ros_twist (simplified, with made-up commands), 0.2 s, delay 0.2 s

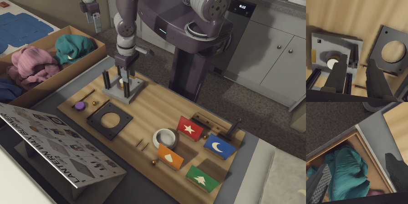R 313 -289 206, 0 0 -100, 0 100 0, 94. L 335 104 182, 0 0 -100, 88 47 0, 34. Base. Camera 595 617 720, -39 -50 -78, -83 56 6

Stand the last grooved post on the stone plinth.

right_twist: {linear: {x: 0.001, y: 0.004, z: 0.001}, angular: {x: 0.00, y: 0.00, z: 0.00}}
right_gripper: {position: 0.094}
left_twist: {linear: {x: -0.118, y: 0.243, z: 0.011}, angular: {x: 0.09, y: 0.04, z: -0.08}}
left_gripper: {position: 0.034}
cmd_vel: {linear: {x: 0.000, y: 0.000}, angular: {z: 0.00}}
